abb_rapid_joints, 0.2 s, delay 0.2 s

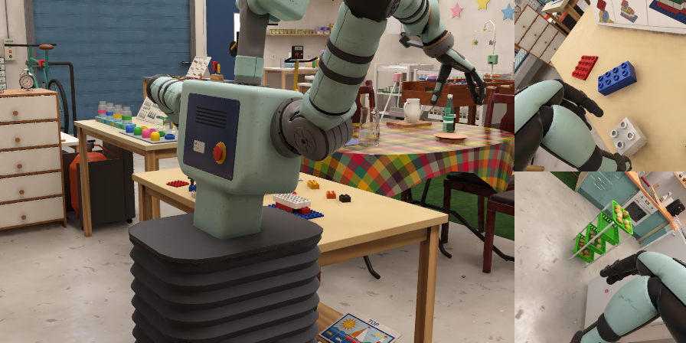R joints 28 147 2 126 136 -72 85, 372 -310 434, 0 0 -100, 91 -42 0, 81, tips 13 -10 103, 18 89 104, 3 90 105. L joints 1 100 -42 80 72 -45 111, 289 743 48, 0 -1 -100, -15 -99 1, 36, tips 13 -6 105, 13 -72 106, 5 -37 62. Torso joints 249. Base. Camera -731 -1192 563, 54 81 -21, 83 -55 0
T_ROB_R: MoveAbsJ [27.9,146.8,2.4,125.7,136.4,-71.6,85.4], vmax, fine, tool0;
T_ROB_R: g_MoveTo 80.6;
T_ROB_R: Set_thumb [12.6,-10.4,103.3];
T_ROB_R: Set_index [17.8,89.0,104.3];
T_ROB_R: Set_middle [3.4,89.6,105.3];
T_ROB_L: MoveAbsJ [1.1,99.7,-41.8,79.5,71.7,-45.2,111.0], vmax, fine, tool0;
T_ROB_L: g_MoveTo 35.9;
T_ROB_L: Set_thumb [12.7,-6.0,104.6];
T_ROB_L: Set_index [13.1,-72.3,105.7];
T_ROB_L: Set_middle [5.0,-36.8,61.9];
Set_torso [249.3];
Set_base [0.0,0.0,0.0];

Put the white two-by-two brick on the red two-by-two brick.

T_ROB_R: Set_thumb [12.6,-10.3,103.3];
T_ROB_L: MoveAbsJ [1.5,97.0,-41.9,78.1,68.5,-45.3,112.3], vmax, fine, tool0;
T_ROB_L: g_MoveTo 28.7;
T_ROB_L: Set_thumb [12.8,-12.0,104.6];
T_ROB_L: Set_index [13.1,-68.1,105.7];
T_ROB_L: Set_middle [4.8,-36.0,62.6];
Set_base [0.1,-0.1,0.0];
